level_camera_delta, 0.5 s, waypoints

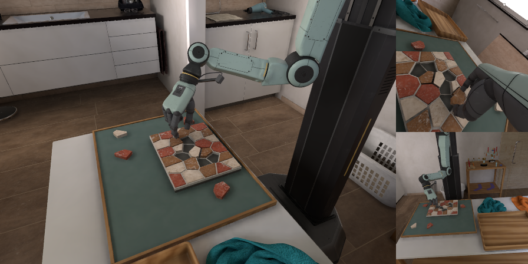R -61 484 708, -1 100 0, -59 -1 -81, 24, tips 19 26 148, 20 85 150, 8 53 76, -14 51 68. Base. Camera 554, 0 57 82, 100 1 0

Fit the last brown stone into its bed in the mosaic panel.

R519510454499453498485t501514497i502486497m500500500r500500500 B500500500
